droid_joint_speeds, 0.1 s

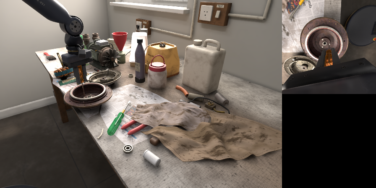R joints -4 53 81 0 45 -101, 552 31 127, 0 0 -100, -97 -25 0, 19. Torso joints 570. Base. Camera 348 -702 461, 50 71 -49, 82 -58 0

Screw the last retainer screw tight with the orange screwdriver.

[0.01, -0.01, 0.01, -0.02, -0.02, 2.25, 1.00, 0.000, 0.000, 0.000, 0.00]
